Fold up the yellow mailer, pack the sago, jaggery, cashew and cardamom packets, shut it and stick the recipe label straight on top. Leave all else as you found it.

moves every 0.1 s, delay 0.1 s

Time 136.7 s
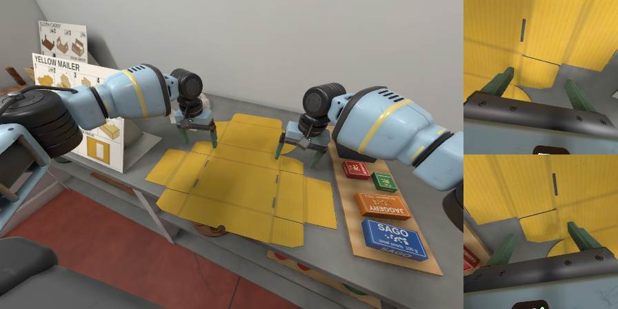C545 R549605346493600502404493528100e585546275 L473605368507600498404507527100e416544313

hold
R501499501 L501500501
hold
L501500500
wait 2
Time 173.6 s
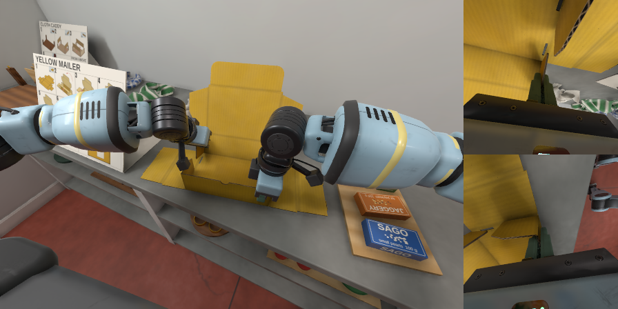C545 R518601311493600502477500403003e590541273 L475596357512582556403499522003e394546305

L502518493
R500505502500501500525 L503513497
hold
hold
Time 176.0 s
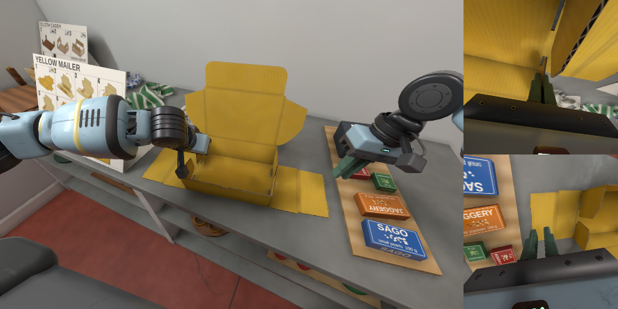C545 R567585317476597505403476507014e620536250 L475599354514583554403500524003e393547304

R518502502498512502500
hold
hold
hold
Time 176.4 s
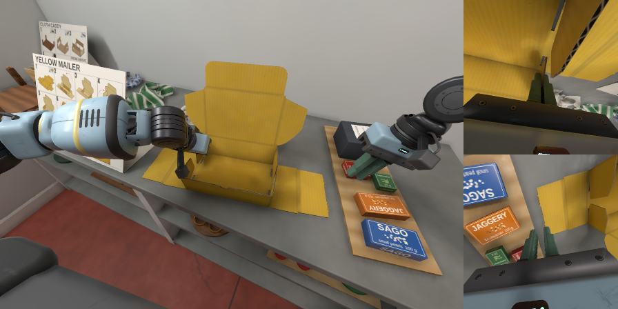C545 R575586318475596506407474524014e624537245 L475599354514583554403500524003e393547304

hold
R479500488
R457501476
R448501471
R448501471e493496509
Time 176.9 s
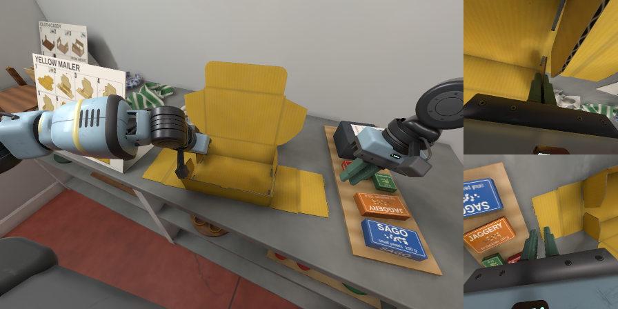C545 R568586314475597506406474524014e623537245 L475599353513583554403500524003e393547304

R448502473500499500500e489493513
R447504476
R446509485499500499500
R447518494498500498500
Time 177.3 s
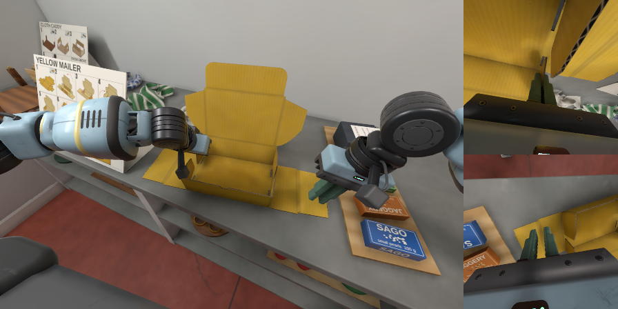C545 R543587301475597507406474523014e619536251 L475600354514583554403500524003e393547304

R450518502499500497500e461501535
R455518506499500497500
R469513512 L500507501501500500500
R482509517 L500507501504500499500
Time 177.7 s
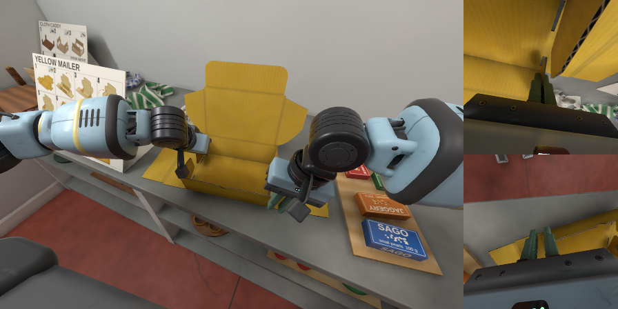C545 R522593300480598505405479524014e603536265 L475599353514583554403500524003e393547304

R494505516 L500507501506500499500
R500502512 L500506502506501499500
R502500510 L500506502506501499500
R502500508 L500505501506500499500
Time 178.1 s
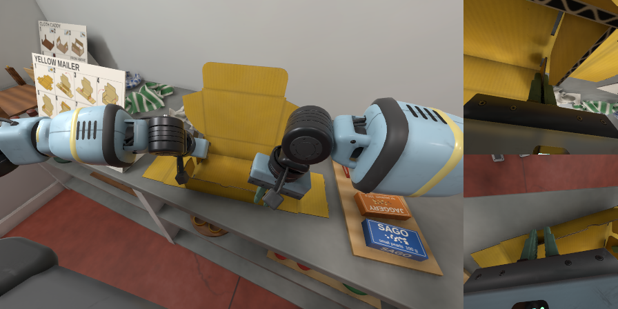C545 R517596306480598505405479524014e598538269 L475600353515578561403500524003e391549302

hold
hold
hold
hold
hold
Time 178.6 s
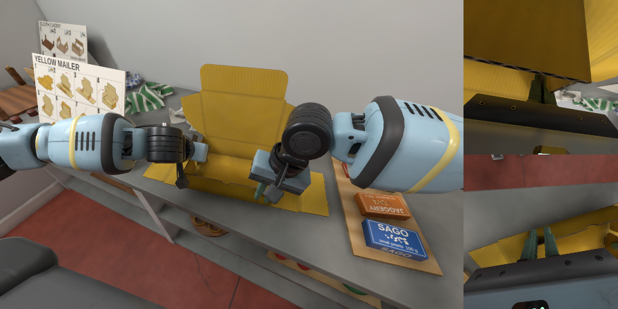C545 R517596308480598505405479524014e597538269 L475601353516574565403500524003e390550302

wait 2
R500500501 L500502502503500500500
R501500502 L501502503505500499500e498502499
L500501503507500499500
L500499502507500499500
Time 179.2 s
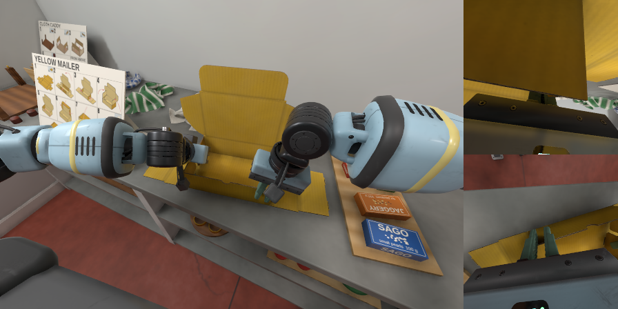C545 R518596308480598505405479524014e597538269 L475601353517571569403500524003e390551302

L500499501507500498500
R503499499 L500499501507500498500
R518490491
R535480483501500502500e536489475
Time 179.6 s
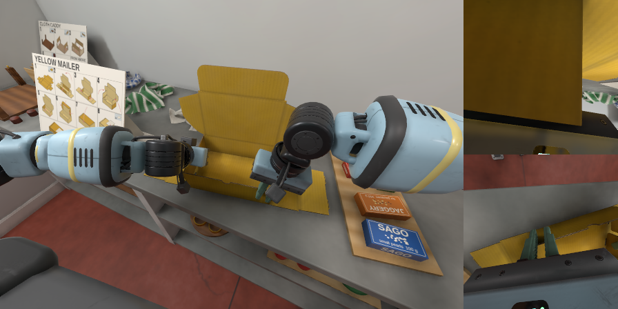C545 R519595307480598505405479524014e598538269 L475600354519564574403500525003e389552301

R548477484501500503500e544489466
R554480491501500503500
R556487504500500503500
R556493515
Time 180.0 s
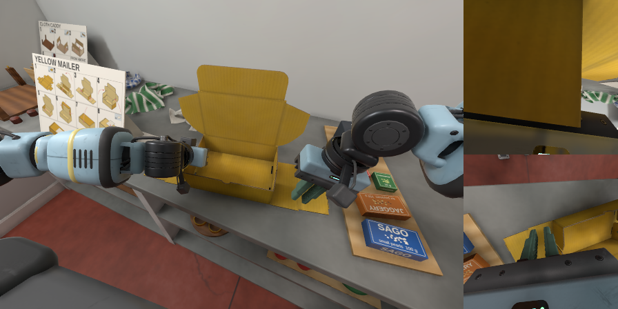C545 R540586303476597507406475523014e614535256 L475600354519564574403500525003e389553301

R556498523
R555500527e511501486
R555501528
R551501525
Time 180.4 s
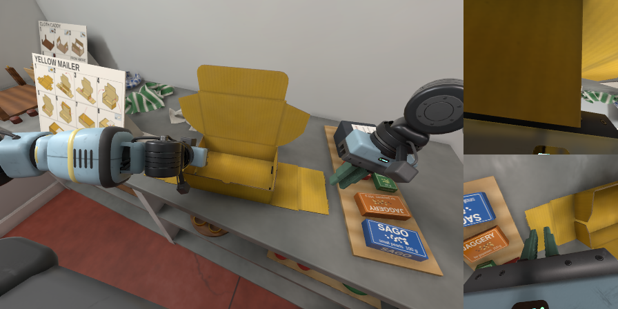C545 R564585312475597506406474523014e622536247 L475600354519564574403500525003e389553301

R531501515
R510500506
R500500501
hold
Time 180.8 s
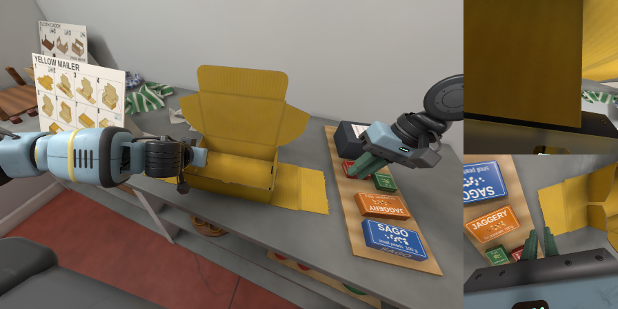C545 R575585318475597506406474524014e623537245 L475600354519564574403500524003e389553301

L500502501501500500508
L500503501
L500505501502500500500
L500505501503500500500
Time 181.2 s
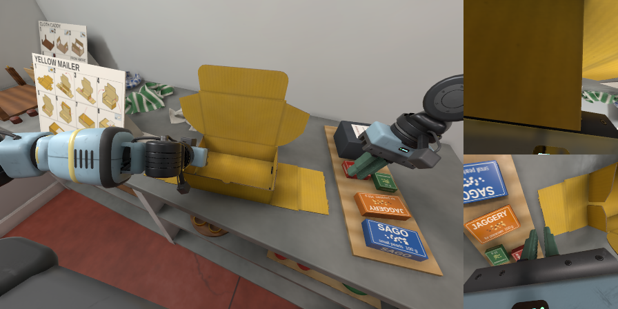C545 R575586318475597506406474524014e623537245 L475600354519564575403500524003e389553301

L500505500504500500500
L500504500505500499500
L500504499
L500503499503500500500
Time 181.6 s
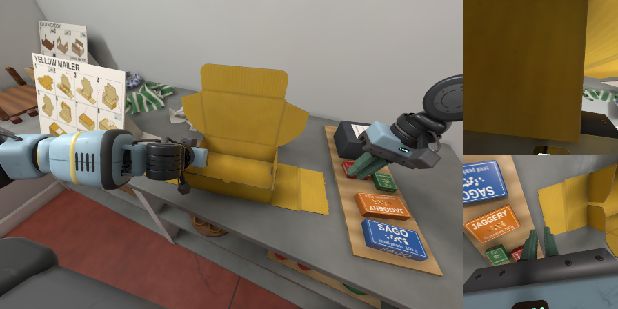C545 R575586318475597506406474524014e623537245 L476600355519561576403500524003e389554300

L500503499
hold
hold
L497503499500500492490
L495503500498500485500e482501487
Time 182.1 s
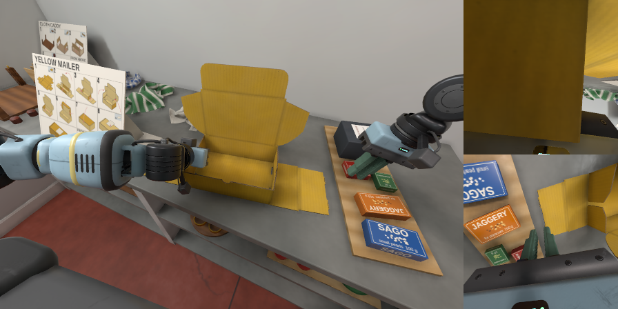C545 R575586318475597506406474524014e623537245 L476600355519561577403500525003e389554300

L493504500497500482500
R499501501 L494504500497500482500
R494509504 L497504500499500488500
R488518507 L499503500
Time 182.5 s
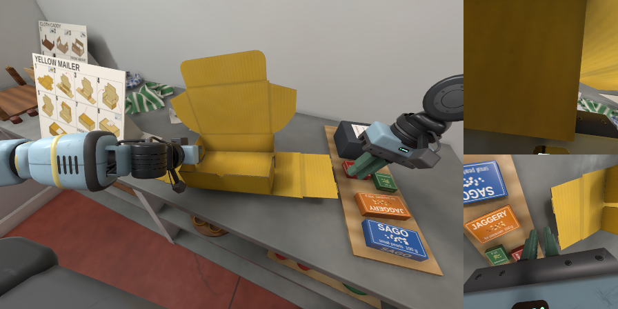C545 R575586318475597506406474524014e623537246 L473600355533559574406523524002e381554295

R482520508
R480516507 L501503500501499500500
R482505505e491499511 L502503499502499503500
R485496504 L503503499504499508500
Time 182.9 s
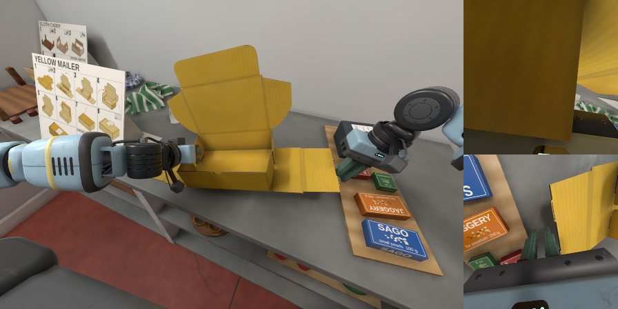C545 R569592321475597506406474523014e620541250 L473600355535558573407526524002e380554294

R484492503500500499500 L505502499505500511500
R482494504 L506502499505500511500
R480494505 L506503499505500510500
R477493506 L505503499504500509500e512500509
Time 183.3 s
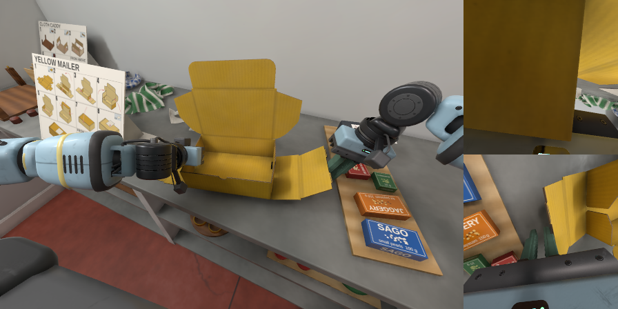C545 R562591322476597506406476524013e616539254 L474600355525560576403509524002e385554298

R474488507501500502500 L504503500503500505500e508499506
R471484508502500506521
R474487508506499512500
R477493509510499516540
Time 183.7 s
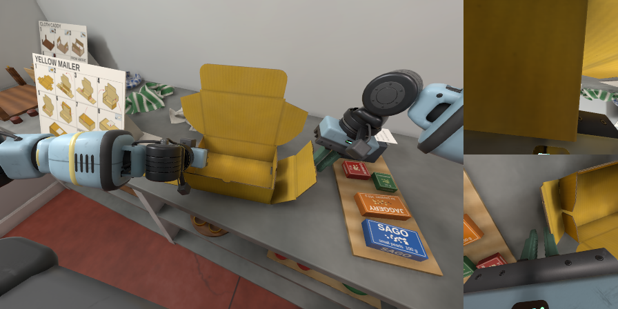C545 R551586325473596507407472523015e612537259 L475600355519561577403500524002e389553301

R478501511513499518529e511518490
R477506512514499518534
R477512511513499514500
R477517511512499508504
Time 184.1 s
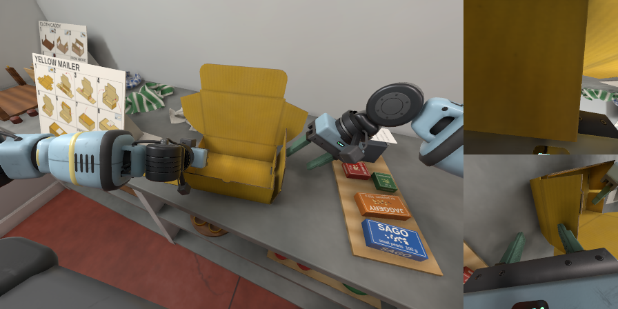C545 R541585329450584522417446514072e615544255 L475600354519561577403500524002e389553301

R474514511510499500500
R472510510508501493491
R474507510506503487500
R479508509504505481496e471476525
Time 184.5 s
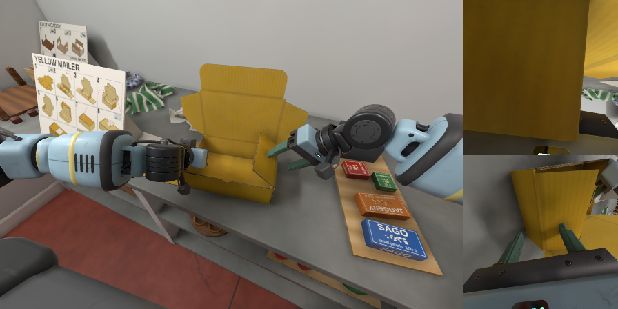C545 R530590334447578534419442505068e612549258 L475600354519561577403500524002e389553301

R487510507502509471500
R496512505500513464494
R503514504500513466500
R504516503501512472492
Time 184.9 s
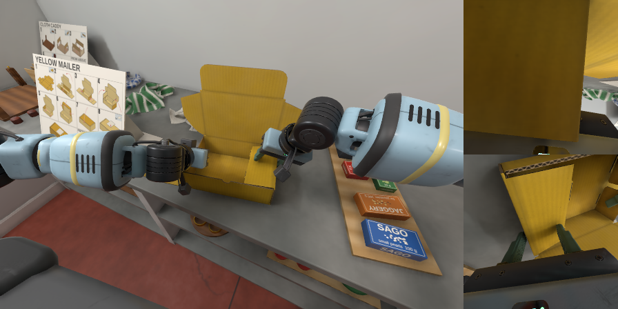C545 R525594337485590541404477515059e596538270 L475600355518561577403500523002e389553301

R508520502503510479500
R508523500504507486489e479502508
R510523499503504492500e492504503
R508520498501502496460
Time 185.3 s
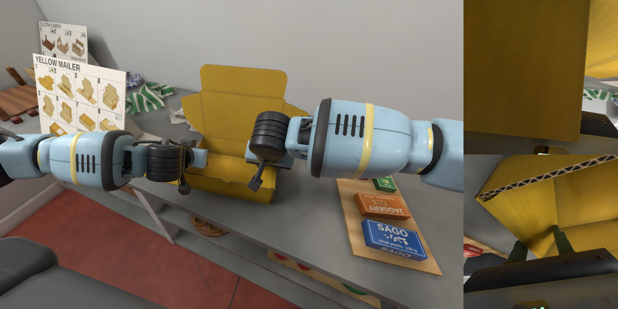C545 R527600337520587544404508528041e582535276 L475600355518561577403500523002e389553301

R512515497500502497500
R514512495499502497500
R513512495
R508510498
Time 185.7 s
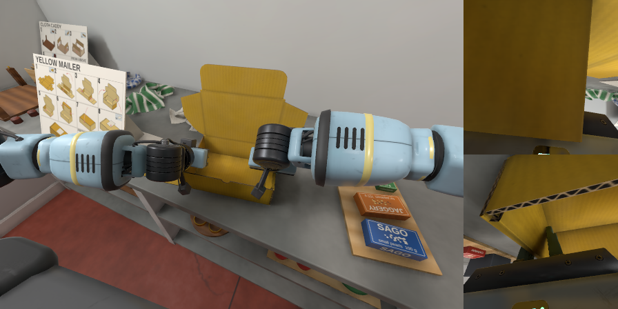C545 R531603336521586547405508529015e585536275 L475600355519561577403500524002e389553301

L501503500502501500500
hold
hold
R507513499
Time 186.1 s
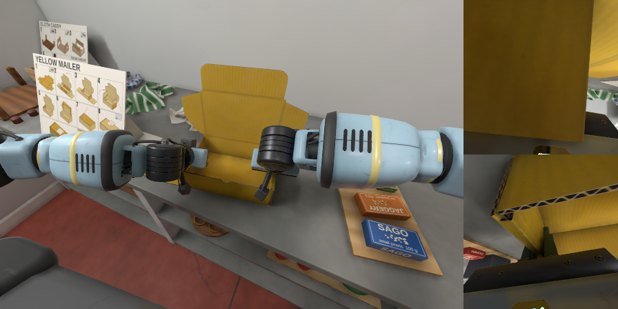C545 R531603336519586548404506527012e586536274 L475600355519561577403500524002e389553301

R507518499
R507523499
R507526499
R507526499
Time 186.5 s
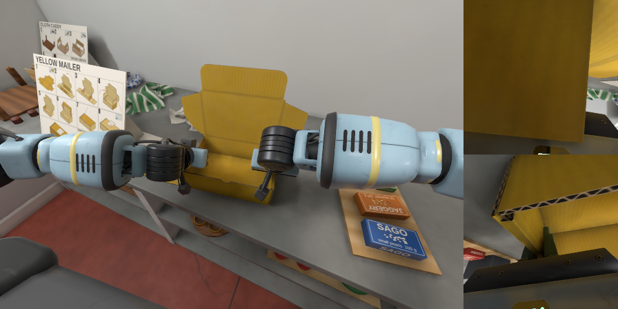C545 R531604336518586548404506527012e586537275 L475600355519561577403500524002e389553301

R507524499496505493505
R506523499497503496500
R505521499498502499512
R504518500499501499500
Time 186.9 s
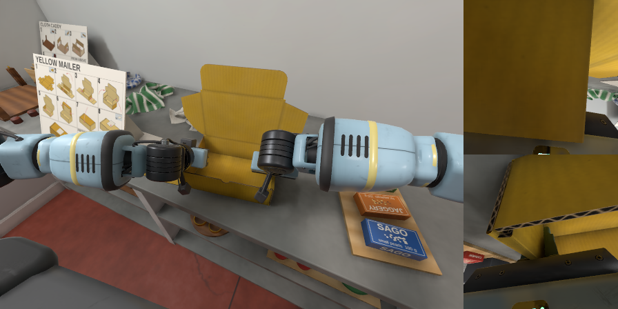C545 R531606336517586548404505527013e587538275 L475600355519560577403500524002e389553301

R504516501 L501502500501501500510
R505517501 L501501499497501501500
R505516502502501498494 L500500499492500502520
R504510502503499501500e504501499 L499498500482499504500e505494504
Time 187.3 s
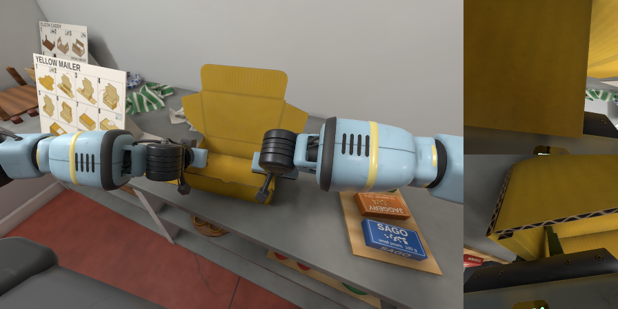C545 R531607336516588546404504526024e587539275 L476600355519561577403500524012e389553301

R503503502504498503482 L498497498473499507504
R504501502504498502500 L498493493467500508500e516495510
R504500502 L498485489465500508496e522501512
R503500502 L495474485469501505500
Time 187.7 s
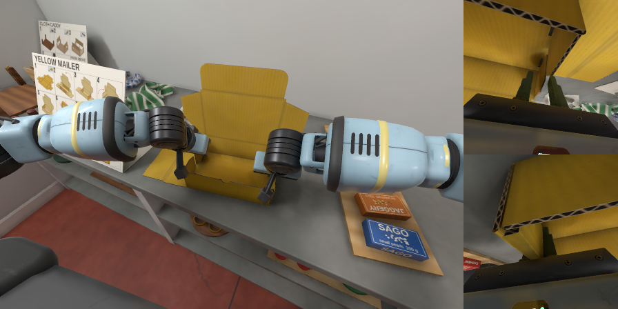C545 R530606335511588547403500524009e589538273 L474598352512586549403500524030e393550304

R503500501502500499500 L492463486476502500494
R514500498 L476471494482501495500
R527501495 L458489503484501492494
R535501493 L448500509485501490500
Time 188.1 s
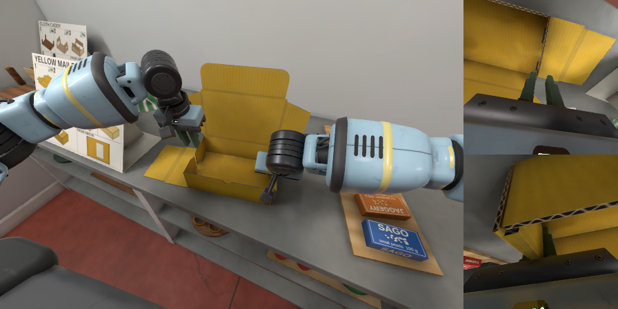C545 R532606335512587548403500524009e591537272 L469585347512598514404508525020e395546305

R536501492e529498483 L448501511486501490500
R536501491e529496481 L465501507491501493500
R535501491e528497480 L486500502496500497500
R526501494502500506500e526501480
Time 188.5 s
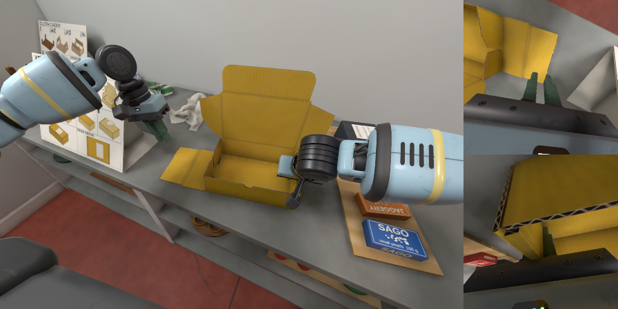C545 R547606332512587548403500524009e603536265 L450585351525597495406526524014e385548298

R513501498504500513500 L501501500
R505501500505500517500
R503501500506500517500
R502500501505500512500 L507508499
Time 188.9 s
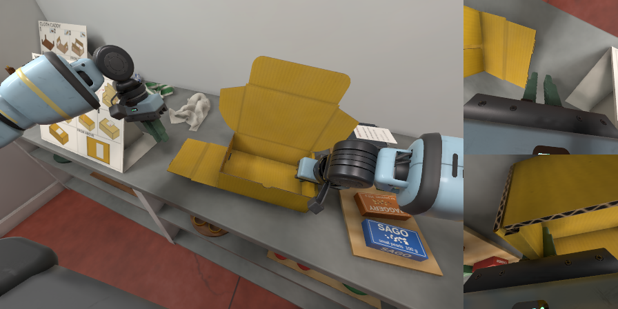C545 R554606330498586551404484524009e614539256 L449585351526596494406526523014e384548298

R501501501 L515517497
R500501501 L521520495
L522517495
R500501501500500496500 L519508496
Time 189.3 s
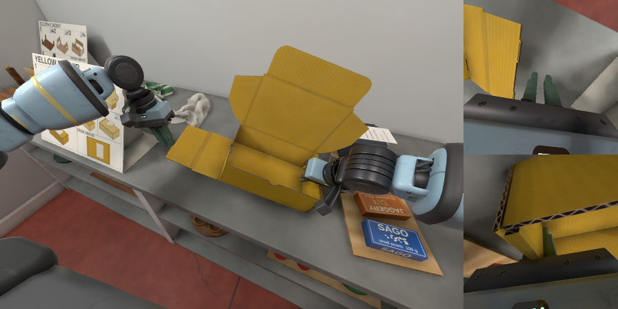C545 R554606330489584554407473523009e618541252 L455591350525597494406526523014e386550299

R500501501499500492500 L515497497
R499501501498500488500 L514492497500500501500
R497501502498500487500 L516494496500500502500e510495507
R497501502498500488500 L519495496e510493507
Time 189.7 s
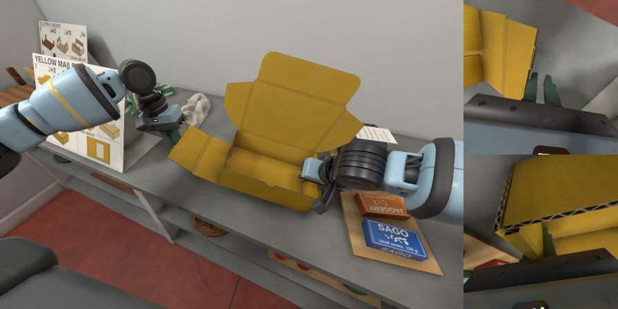C545 R554606330498586551404484524009e615539256 L462591348525597494406526523014e390551301

R497500501499500488500e483491514 L522493495e511495507
R498500501500500492500 L525489494500500498500
L528485494499500494520
L528486495500500488500
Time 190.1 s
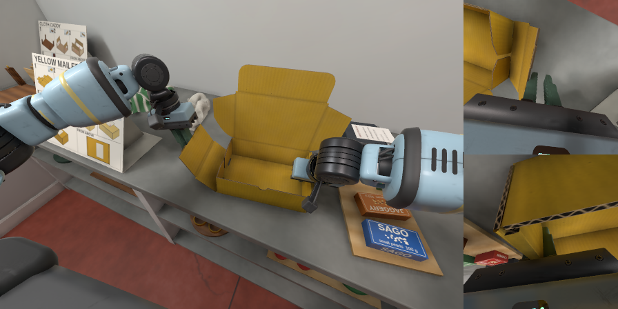C545 R553606330512587548403500525009e608536261 L471588346524597494406525523014e395549304

L526490497501501482540
R499501501501499499500 L523497499503501479540
L524503500504502478540
L526511499505502481540
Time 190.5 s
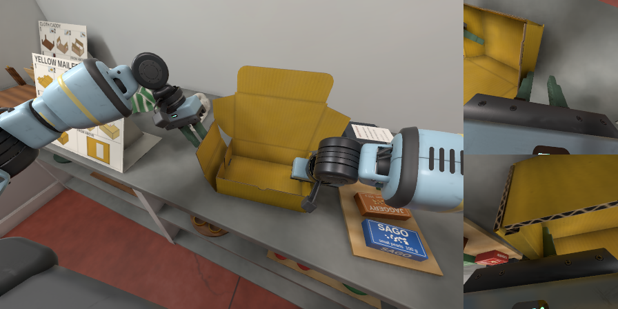C545 R553606330512587547403500525009e608536262 L482583344546589495415546525035e394552304

L526517498506502486526
L528515497508501493500
L530510496510499500493
L529508496511497508500e520495512
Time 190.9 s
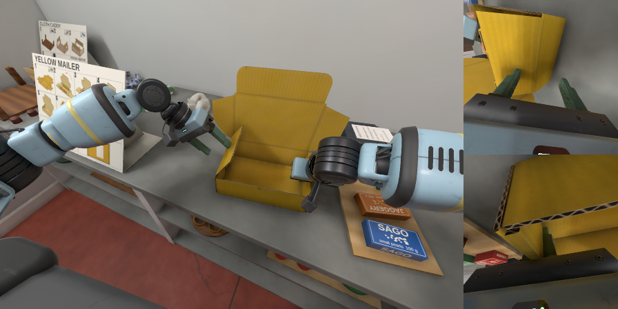C545 R553606330512587547403500525009e608536262 L493588343564577501427560531075e393560302

L525507497513496513494
L516509500515492522500
L508511503516487531494
L502512505516486531500
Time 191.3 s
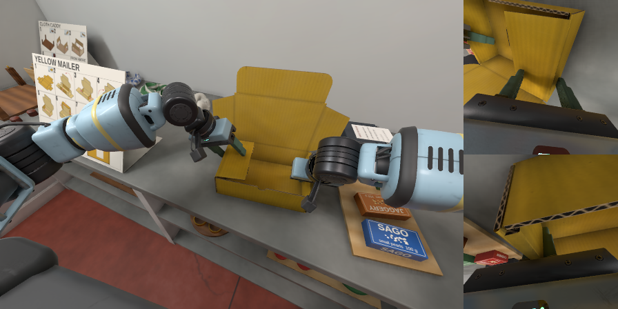C545 R553606330512587547403500525009e608536262 L502591342552584516418544536064e403557307

L499515505515488525492e540489512
L495519504512490517500e526497506
L494522503510493511489e518503503
L492523502507496507500
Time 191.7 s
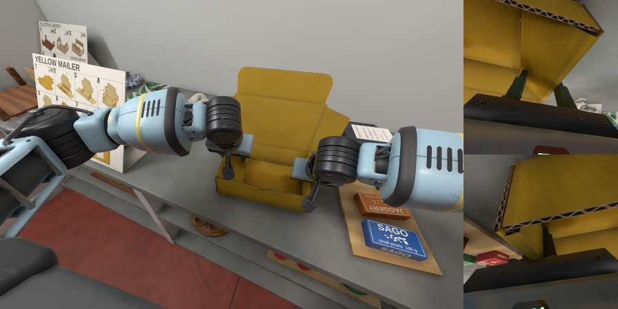C545 R553607330512588546403501525009e607536262 L502597344508589545403497523051e420552313

L493523501504498504460
L489518502501498502490
L486515501500498502490
L486514502500497504490
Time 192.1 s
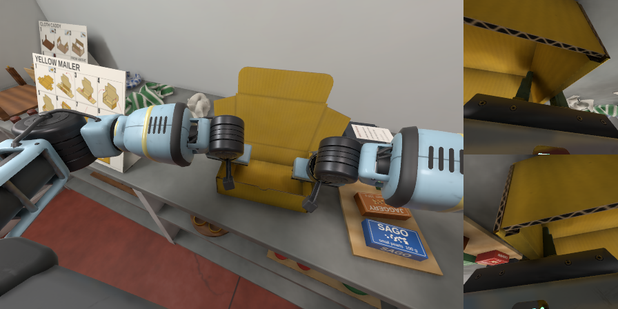C545 R554606330513588547403501525009e608536262 L499602345503586551402492520029e419553313

L490505503501497504490
L493505503500497505490
L494505503500498504490
L496505502500498504491
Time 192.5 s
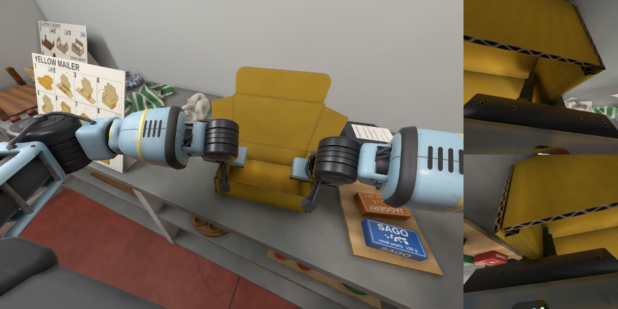C545 R553606330512587547403500524009e608536262 L496603345502586551402491519018e417554312

L497505501500497504492
L497505501500497504493
L497505502500497504493
hold
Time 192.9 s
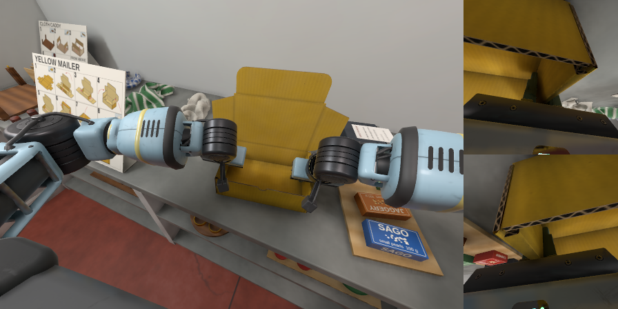C545 R553606330512587547403500524009e608536262 L496604345503586551402492520014e417554312

hold
R500502500 L496509502
R500506500 L496514502
R500510500 L496519502
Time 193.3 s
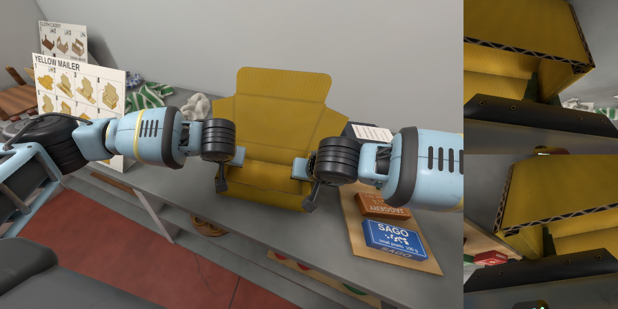C545 R553606330512587547403500524009e608536262 L496604345505586551403493521013e416554312

R500514500 L496523502
hold
R500515500502500500509 L496522502500495506504
L497521502499497504500
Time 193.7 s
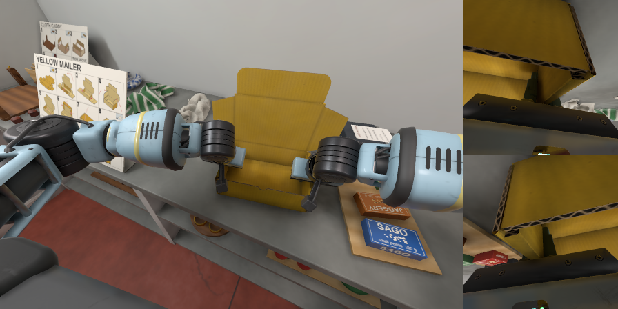C545 R554606331512587547403500524009e608537263 L497605346506586551403494522013e416556312

R501515500502500499514 L498519501499499501510
L498518502
R502516500 L498516503
R502517500 L498517503
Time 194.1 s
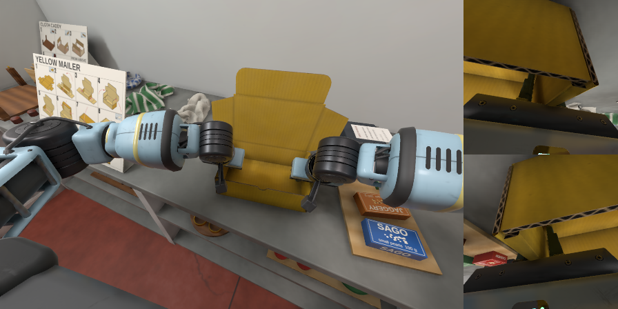C545 R553607331511588547403500524024e608537263 L497606345507587549403496522024e415556312

R502519500 L498519503
L498519503502499501500
hold
hold
